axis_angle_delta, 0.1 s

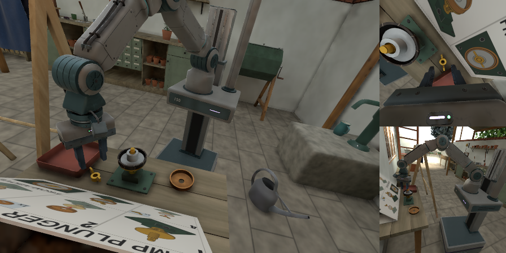R 677 -91 74, 1 1 -100, 93 -38 1, 42. Base. Camera 929 217 424, -83 -21 -51, -34 93 17

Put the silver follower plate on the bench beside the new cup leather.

position: -0.1 0.3 2.9; rotation: 0.00 0.01 -1.00 9.1
base: 0.0 0.0 0.0
